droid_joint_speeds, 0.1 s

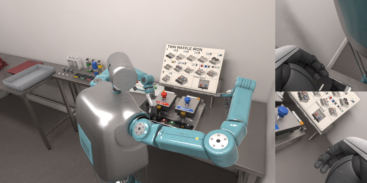R joints 139 70 -109 97 114 -71 -13, 494 -343 290, 0 0 -100, 77 64 0, 34, tips 15 22 125, 23 71 126, 6 71 125. L joints 97 43 -94 127 107 -54 -13, 299 57 109, -23 4 -97, 8 100 2, 25, tips 15 -28 124, 24 -67 125, 7 -69 125. Torso joints 284. Base. Camera -252 -741 909, 43 72 -54, 82 -56 -9

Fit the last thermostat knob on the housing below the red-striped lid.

[-0.01, -0.01, 0.00, -0.01, 0.00, 0.00, -0.01, 0.64, 0.000, 0.000, 0.000, 0.000, 0.000, 0.000, 0.000, 0.000, 0.000, -0.04, -0.03, -0.03, -0.01, -0.06, 0.03, 0.01, 0.89, 0.000, 0.000, 0.000, 0.000, 0.000, 0.000, 0.000, 0.000, 0.000, 0.000, 0.000, 0.000, 0.00]
